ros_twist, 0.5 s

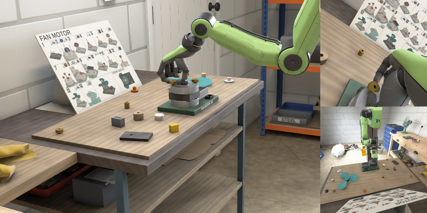R 558 -256 99, 0 0 -100, 94 -33 0, 13, tips 18 28 107, 19 67 109, 6 44 70, -10 42 62. Base. Camera 186 1241 491, 26 -92 -29, -96 -26 -4

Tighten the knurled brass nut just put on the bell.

twist: {linear: {x: 0.000, y: 0.000, z: 0.000}, angular: {x: 0.00, y: 0.00, z: 0.00}}
gripper: {position: 0.000}
thumb: {thumb_x: -0.012, thumb_y: 0.018, thumb_z: -0.002}
index: {index_x: 0.011, index_y: -0.021, index_z: -0.004}
middle: {middle_x: 0.000, middle_y: 0.000, middle_z: 0.000}
ring: {ring_x: 0.000, ring_y: 0.000, ring_z: 0.000}
cmd_vel: {linear: {x: 0.000, y: 0.000}, angular: {z: 0.000}}
